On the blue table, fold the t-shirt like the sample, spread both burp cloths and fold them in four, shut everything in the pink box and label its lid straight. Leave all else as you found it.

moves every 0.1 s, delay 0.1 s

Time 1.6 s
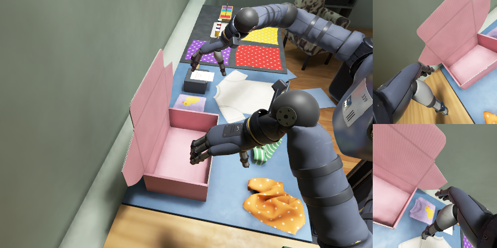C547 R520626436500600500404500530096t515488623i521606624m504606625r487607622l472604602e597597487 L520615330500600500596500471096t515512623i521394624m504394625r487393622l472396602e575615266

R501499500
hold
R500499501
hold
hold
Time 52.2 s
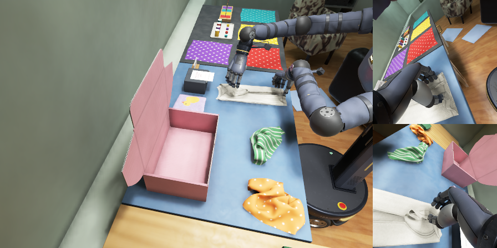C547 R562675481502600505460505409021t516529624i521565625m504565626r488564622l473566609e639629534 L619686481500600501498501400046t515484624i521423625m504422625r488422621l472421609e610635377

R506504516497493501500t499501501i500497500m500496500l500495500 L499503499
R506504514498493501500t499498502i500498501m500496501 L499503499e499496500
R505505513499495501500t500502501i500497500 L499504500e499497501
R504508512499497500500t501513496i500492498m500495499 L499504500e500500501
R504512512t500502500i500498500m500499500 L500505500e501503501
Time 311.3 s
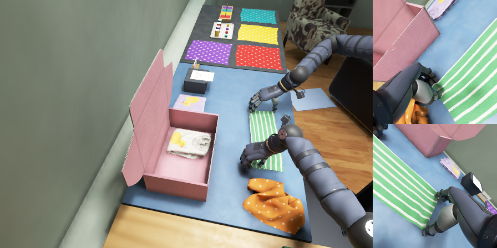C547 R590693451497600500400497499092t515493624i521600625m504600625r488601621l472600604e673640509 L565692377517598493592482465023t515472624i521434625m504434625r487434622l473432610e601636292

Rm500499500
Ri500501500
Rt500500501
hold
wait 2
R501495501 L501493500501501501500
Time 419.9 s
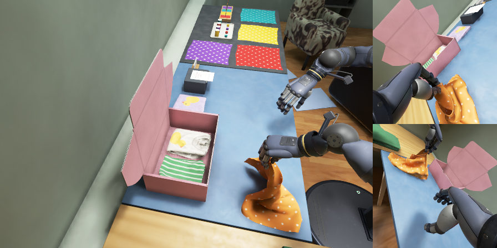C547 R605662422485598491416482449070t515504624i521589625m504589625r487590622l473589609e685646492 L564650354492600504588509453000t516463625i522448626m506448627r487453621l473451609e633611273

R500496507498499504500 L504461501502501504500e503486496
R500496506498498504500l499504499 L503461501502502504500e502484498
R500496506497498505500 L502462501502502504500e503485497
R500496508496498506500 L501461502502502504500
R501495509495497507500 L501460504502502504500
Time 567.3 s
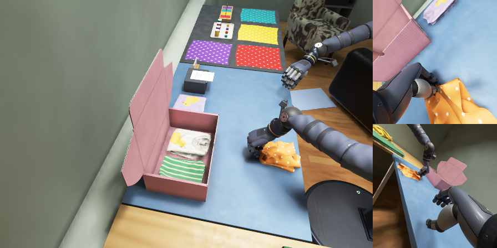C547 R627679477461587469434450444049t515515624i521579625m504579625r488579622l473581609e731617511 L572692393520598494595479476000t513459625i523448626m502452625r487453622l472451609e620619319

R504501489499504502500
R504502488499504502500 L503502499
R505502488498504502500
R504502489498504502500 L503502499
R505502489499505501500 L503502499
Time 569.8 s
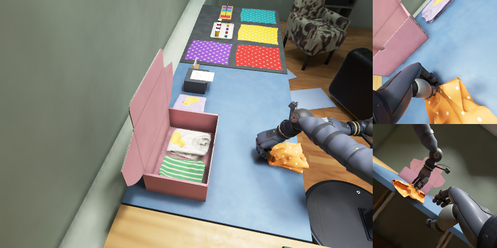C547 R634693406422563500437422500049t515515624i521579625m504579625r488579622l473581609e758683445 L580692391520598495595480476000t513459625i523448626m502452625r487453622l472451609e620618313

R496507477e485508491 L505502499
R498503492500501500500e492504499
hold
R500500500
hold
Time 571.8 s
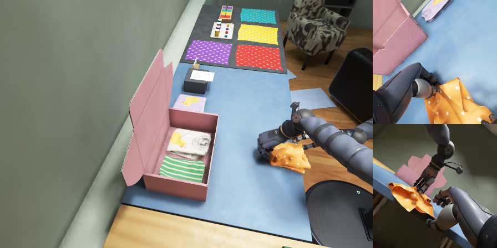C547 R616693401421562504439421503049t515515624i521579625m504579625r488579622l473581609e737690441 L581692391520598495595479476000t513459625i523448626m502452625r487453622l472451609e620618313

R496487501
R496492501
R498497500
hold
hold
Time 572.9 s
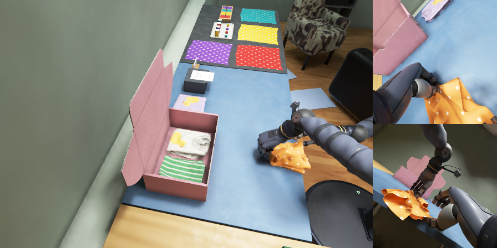C547 R615688401421562504439421503039t515520624i521574625m504574625r488574622l473576609e735690441 L581692391520598495595479476000t513459625i523448626m502452625r487453622l472451609e620618313

R502502500t500504500i500496500m500496500r500495500l500495500
R501503500t500504500i500496500m500496500r500495500l500495500
R501502500t500504500i500496500m500496500r500495500l500495500
R501502500t500504500i500496500m500496500r500495500l500495500
R502502500t500504500i500496500m500496500r500495500l500495500
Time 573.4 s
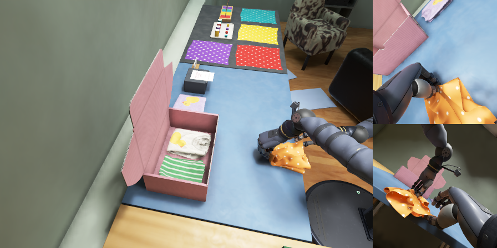C547 R616690401421562504439421503027t515525624i521567625m504568625r488566622l472568609e736690441 L581692391520598495595479476000t513459625i523448626m502452625r487453622l472451609e620618313

R502503500t500505500i500496500m500496500r500495500l500495500
R502502500t500505500i500496500m500496500r500495500l500495500
R501502500t499505500i500496500m500496500r500495500l500495500
R501502500t499505500i500496500m500496500r500495500l500495500
R502503500t500505500i500496500m500496500r500495500l500494500
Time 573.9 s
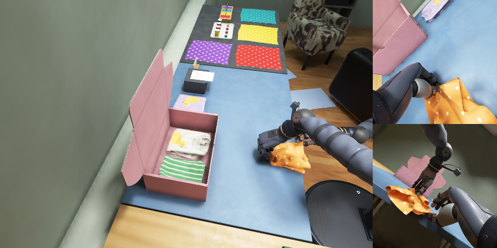C547 R617691401421562504439421503014t515532625i521561625m504561625r488558622l472560609e737690441 L581692391520598495595479476000t513459625i523448626m502452625r487453622l472451609e620618313

R502502500t500505500i500495500m500495500r500495500l500494500
R501502499t500505500i500495500m500495500r500494500l500494500
Rt500505500i500495500m500495500r500494500l501495500
R500500500t500505500i500495500m500495500
Rt500507500i500494500m500495500
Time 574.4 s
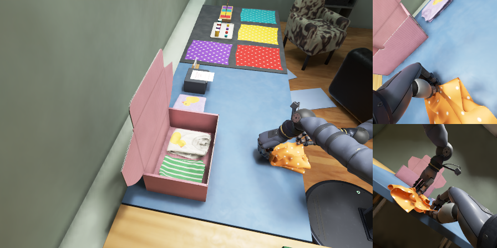C547 R617692401421562504438421503001t515539625i521555626m504555625r488549622l472551610e738690441 L581692391520598495595479476000t513459625i523448626m502452625r487453622l472451609e620618313

Rt500508499i500493498m500494499
Rt500505498m500495499
R500500500t502523492i499487495m500492496
Rt504538484i498482492m501488494
Rt506549475i497477488m501485492
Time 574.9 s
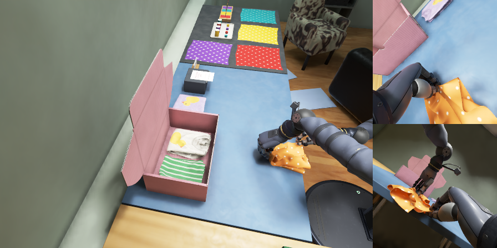C547 R617692401421562504439421503000t514536626i521549625m504552627r488547622l473549609e738690441 L581692391520598495595479476000t513459625i523448626m502452625r487453622l472451609e620618313

Rm501485492
L500500500
hold
hold
hold
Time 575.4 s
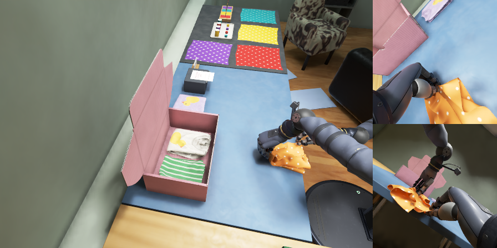C547 R617692401421562504439421503000t515539626i522551626m503552627r488547622l473549609e738690441 L581692391520598495595479476000t513459625i523448626m502452625r487453622l472451609e620618313

Lt507462479i496524488m503508495r500499500l500499500
Lt504480490i498510495m502499498r500492501l497492501
Lt502506499i499491499m500484501r500484501l498483501
Lt501521500i499482499m501482500r499478500l500478500
Lt501524501i498481499m501484500r500483500l502484499
Lt500517501i499487500m501488500r501490499
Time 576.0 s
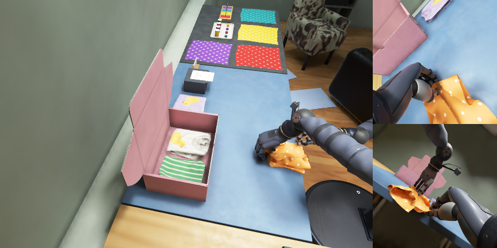C547 R617692401421562504438421503000t515539626i522551626m503552627r488547622l473549609e738690441 L581692391520598495595479476020t515470624i522435626m504435625r487434622l471431610e620618313

Lt500505500i499496500m500494500l501496499
Li500501500
Lt500499500
Lt500499500
hold
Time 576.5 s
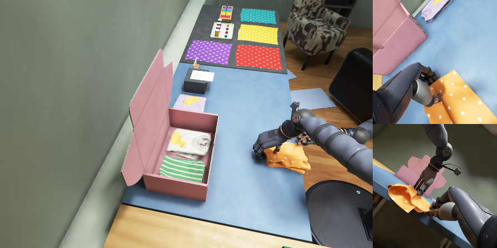C547 R617692401421562504439421503000t515539626i522551626m503552627r488547622l473549609e738690441 L581692391520598495595479476037t515479625i521428625m504427625r488428622l472425609e620618313

hold
hold
hold
hold
hold
R499494501500500499500 L500494499500500501500
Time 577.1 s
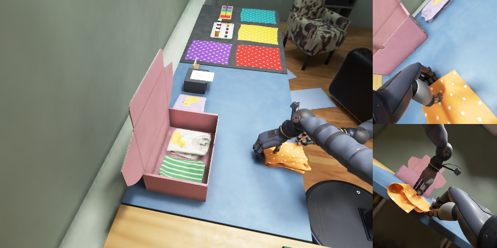C547 R617692401421562504439421503000t515539626i522551626m503552627r488547622l473549609e738690441 L581692391520598495595479476036t515479624i521428625m504427625r488428622l472425609e620618313

R498488503500500497500 L501487499
R497486503500500497500 L500483499500500502500
R497486502500500497500 L500483499
R497486503500500497500 L499482500501500501500
R498488503500500497500 L499483500501500501500
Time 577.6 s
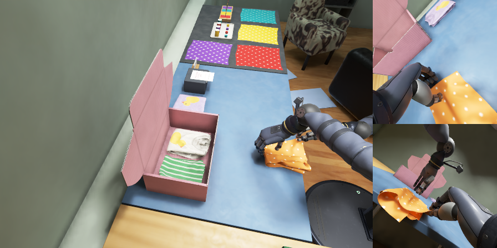C547 R616686402424565504435424504000t515539626i522551626m503552627r488547622l473549609e735690443 L581684390518598495595482476036t515479624i521428625m504427625r488428622l472425609e620615311

R499492502500500498500 L500490500
hold
hold
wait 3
R500501499
R500504496500500501500e504501493
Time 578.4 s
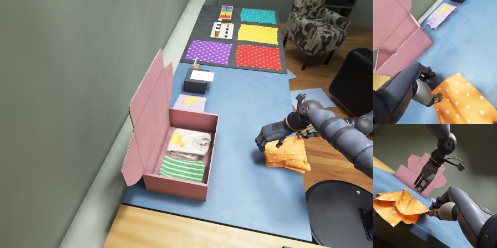C547 R616683403426567504433426503000t515539626i522551626m503552627r488547622l473549609e732690445 L581681390517598496595483476036t515479624i521428625m504427625r488428622l472425609e620613310

R501507493500500502500
R502509493500500502500
R502509494500500502500e503500500
R502510495500500502500e500499504
R502511496500500503500e501499504
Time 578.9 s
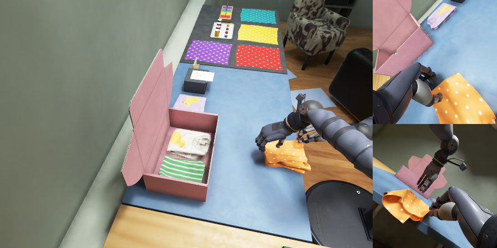C547 R616687399424565504436424503000t515539626i522551626m503552627r488547622l473549609e734690442 L581681390517598496595483476036t515479624i521428625m504427625r488428622l472425609e620613310

R501510496500500503500
R502510496500499502500
R501507498
hold
R500500500
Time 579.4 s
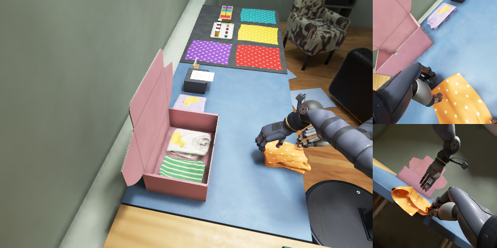C547 R617692398421562504438421503000t515539626i522551626m503552627r488547622l473549609e735690443 L581681390517598496595483476036t515479624i521428625m504427625r488428622l472425609e620613310

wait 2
R499499500t505542479i497478489m502487492r499501500l499501500
R498498500t503523490i499494497m501497496r499508500l499505500
R498497500t500499497i499507499m499509499r500514500l499512500
R498497500t499489499i499509499m497512500l500515500
R498497500t500486499i499511499m498510499r501508499l500510500
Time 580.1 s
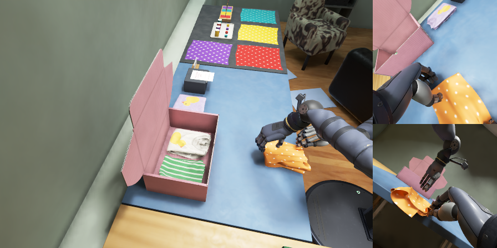C547 R616691398422562504438421503000t515541625i521556626m505556626r487554622l472555609e735690442 L581681390517598496595483476036t515479624i521428625m504427625r488428622l472425609e620613310

R498497501t500489500i500508500m499505499r500506500l501507500
Rt500497500i500503500m500501499
R500499500
Ri500499500m500499500
hold
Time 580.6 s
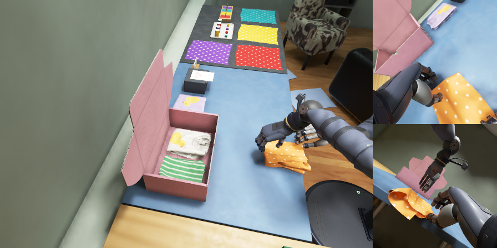C547 R616690398421562504438421503020t515529624i521565625m504565625r488565622l473567609e734690442 L581681390517598496595483476036t515479624i521428625m504427625r488428622l472425609e620613310

hold
R505500500
R510500500500501501500
R513500499
R513501499
R512501500
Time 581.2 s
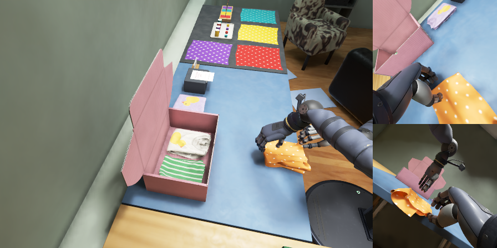C547 R620690398421561504439421504020t515529624i521564625m504564625r488565622l473567609e737690442 L581681390517598496595483476036t515479624i521428625m504427625r488428622l472425609e620613310

R511500500
R507500500
hold
hold
hold
R498503503t500493500i500507500m500507500r500507500l500507500 L497492491505499501500
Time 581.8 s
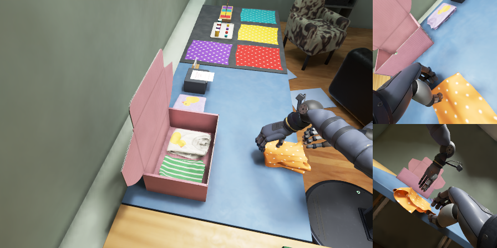C547 R624690398421561504439421504020t515529624i521564625m504564625r488565622l473567609e741689443 L581681390517598496595483476036t515479624i521428625m504427625r488428622l472425609e620613310

R495505507 L494485482510498501500
R493504506 L492483477512498500500e508496461
R492502504500500499500 L493484477513498499500e509496463
R490501504 L493484477514498498500
R489500503 L493485477514499498500
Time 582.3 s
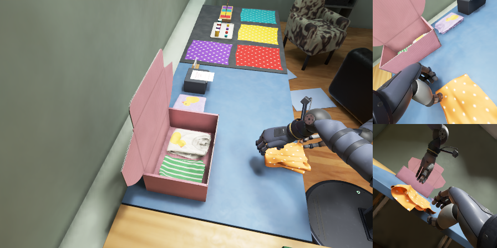C547 R621692400421562504439421504033t515523624i521571625m504571625r487572622l473574609e739689445 L578674382516598513596487476036t515479624i521428625m504427625r488428622l472425609e623612295

R491499502 L493485478515499498500
R494499501 L494486479515498498500
R497498500 L495486481515498499500
R499496500 L495486484516499499500
R499495500 L495487485516499499500
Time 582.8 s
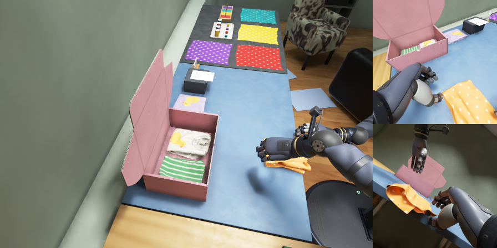C547 R617692401422562504438421504034t515522624i521571625m504571625r487572622l473574609e735690445 L575666372518590540597491476036t515479624i521428625m504427625r488428622l472425609e631614277

R499495501 L495488485515499499500
R498496501 L495488486515499499500
R497496501 L495488486516499499500
R495497501 L495489486516500500500
R494498501 L495491487515500500500e511507489
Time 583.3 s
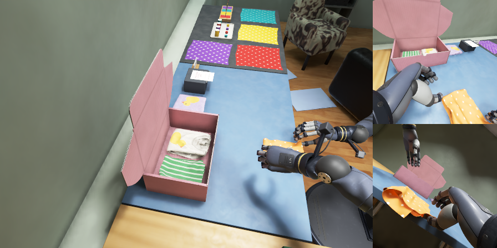C547 R616689401422562504438421504034t515522624i521571625m504571625r487572622l473574609e734690445 L572658365519574564597497476036t515479624i521428625m504427625r488428622l472425609e639619266

L496494492509499500500e506503494
hold
hold
hold
R501501500t500505500i500496500m500496500r500495500l500496500
